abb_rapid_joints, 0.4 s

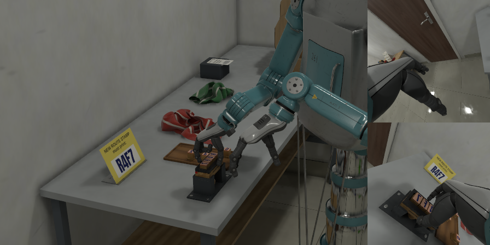R joints 15 18 -43 102 -15 -96 84, 410 -187 98, 0 0 -100, 72 -69 0, 35, tips 15 12 124, 15 80 125, 6 44 70. L joints 33 50 -36 127 33 -88 50, 439 243 287, 0 0 -100, -100 0 0, 96, tips 15 12 123, 21 -106 124, 4 -106 125. Torso joints 441. Base. Camera 998 1490 984, -27 -88 -39, -95 31 -5
T_ROB_R: MoveAbsJ [14.7,17.9,-42.7,102.2,-15.5,-95.8,83.6], vmax, fine, tool0;
T_ROB_R: g_MoveTo 34.9;
T_ROB_R: Set_thumb [15.0,12.4,124.4];
T_ROB_R: Set_index [15.2,80.1,125.3];
T_ROB_R: Set_middle [6.4,44.4,70.4];
T_ROB_L: MoveAbsJ [33.3,50.1,-36.3,127.5,33.4,-87.7,50.2], vmax, fine, tool0;
T_ROB_L: g_MoveTo 96.0;
T_ROB_L: Set_thumb [15.2,12.0,123.1];
T_ROB_L: Set_index [21.2,-105.6,124.3];
T_ROB_L: Set_middle [4.1,-106.2,125.3];
Set_torso [440.7];
Set_base [0.0,0.0,0.0];

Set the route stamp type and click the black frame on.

T_ROB_R: MoveAbsJ [14.8,18.1,-42.3,104.4,-15.3,-97.8,82.6], vmax, fine, tool0;
T_ROB_R: g_MoveTo 34.5;
T_ROB_R: Set_thumb [15.1,11.8,124.4];
T_ROB_R: Set_index [15.2,80.8,125.3];
T_ROB_R: Set_middle [6.4,43.7,74.3];
